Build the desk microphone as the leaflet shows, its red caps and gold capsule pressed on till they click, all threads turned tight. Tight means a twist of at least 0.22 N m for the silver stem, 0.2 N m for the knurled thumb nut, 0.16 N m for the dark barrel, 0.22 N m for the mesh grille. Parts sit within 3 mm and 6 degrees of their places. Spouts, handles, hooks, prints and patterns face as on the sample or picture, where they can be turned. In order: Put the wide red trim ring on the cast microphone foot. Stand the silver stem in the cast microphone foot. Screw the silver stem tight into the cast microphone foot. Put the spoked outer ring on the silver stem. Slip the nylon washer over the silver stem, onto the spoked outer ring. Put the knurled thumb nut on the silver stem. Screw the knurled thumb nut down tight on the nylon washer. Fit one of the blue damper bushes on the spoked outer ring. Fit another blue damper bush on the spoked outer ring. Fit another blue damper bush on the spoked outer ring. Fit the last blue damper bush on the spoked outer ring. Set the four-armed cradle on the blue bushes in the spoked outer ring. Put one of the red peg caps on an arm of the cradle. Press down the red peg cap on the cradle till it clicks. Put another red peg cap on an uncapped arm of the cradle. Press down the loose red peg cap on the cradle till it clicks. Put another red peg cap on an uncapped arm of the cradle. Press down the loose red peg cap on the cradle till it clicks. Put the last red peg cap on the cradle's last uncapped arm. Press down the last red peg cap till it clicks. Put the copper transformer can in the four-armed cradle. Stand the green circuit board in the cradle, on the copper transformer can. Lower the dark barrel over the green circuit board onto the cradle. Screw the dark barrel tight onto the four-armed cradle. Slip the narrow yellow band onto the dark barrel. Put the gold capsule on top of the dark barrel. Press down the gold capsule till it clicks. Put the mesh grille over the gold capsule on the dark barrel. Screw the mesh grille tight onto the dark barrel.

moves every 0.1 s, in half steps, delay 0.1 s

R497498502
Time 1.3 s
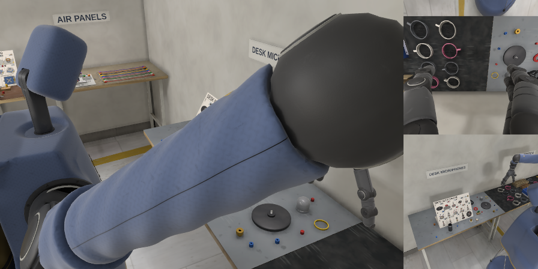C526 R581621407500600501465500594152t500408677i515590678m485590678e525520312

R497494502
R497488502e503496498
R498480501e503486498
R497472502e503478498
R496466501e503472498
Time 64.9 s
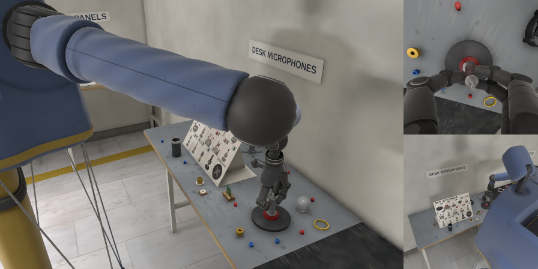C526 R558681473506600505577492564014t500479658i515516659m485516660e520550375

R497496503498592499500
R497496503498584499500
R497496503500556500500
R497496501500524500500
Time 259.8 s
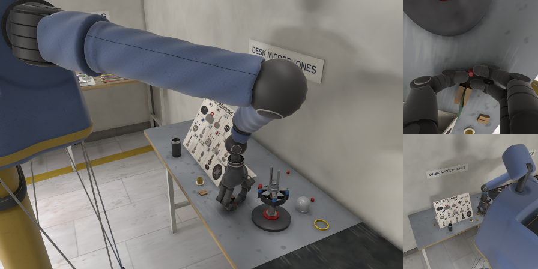C526 R526698493500600500423500437006t500483658i515514660m485510659e533550404

Rt500493500i500507500m500509500
Rt500493500i500507500m500508501
hold
Ri500501501
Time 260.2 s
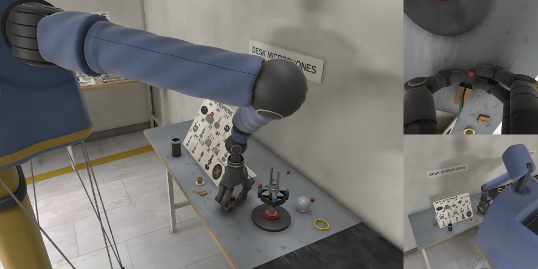C526 R526698493500600500423500437022t500476658i515522660m485519659e533550404

Rt500501500i500499500
R497496501i500498500
R497494501t500502500i500499500
R497490501t500503500m500499500
R497486501t500501500i500499500m500501500
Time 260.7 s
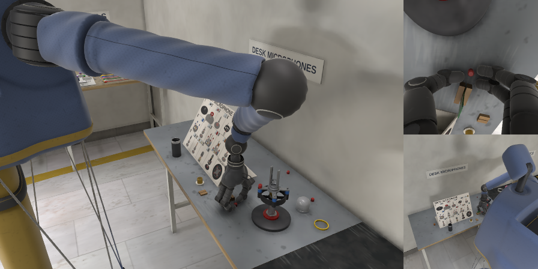C526 R526697493500600500423500437022t500476658i515521660m485520660e533550404

R498480499t500501500
R498472499
R497460501
R496452500
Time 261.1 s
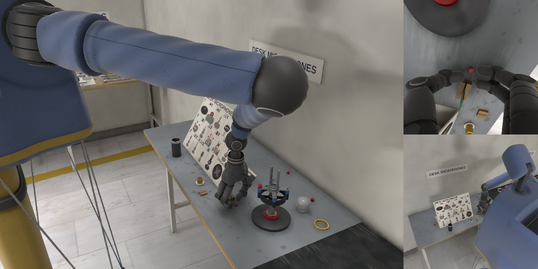C526 R526693493500600500423500437021t500477658i515520660m485521660e533549402

R497460501
R498478499
R497500501
R497514501
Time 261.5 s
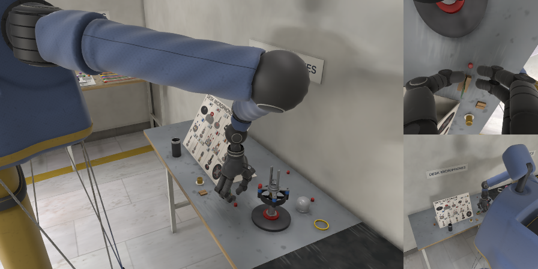C526 R526687493500600500423500437021t500477658i515520660m485521660e533545400

R497516501
R498510499
hold
R497500501
